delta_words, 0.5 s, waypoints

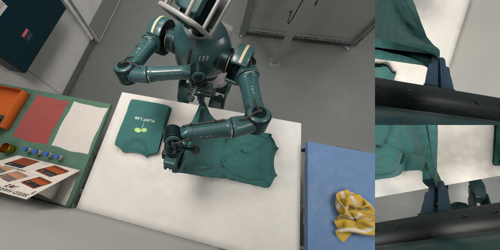R 21 810 432, 7 99 -12, -97 10 23, 4. L -101 780 97, -6 90 -43, -23 -43 -87, 2. Base. Camera 1886, -6 93 35, 100 6 0

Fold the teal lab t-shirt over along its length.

R left 46 down 60 away 10 tipaway 1 tipright 3 close 1 L left 47 down 67 away 9 tipnear 2 tipright 2 close 2 B500500500
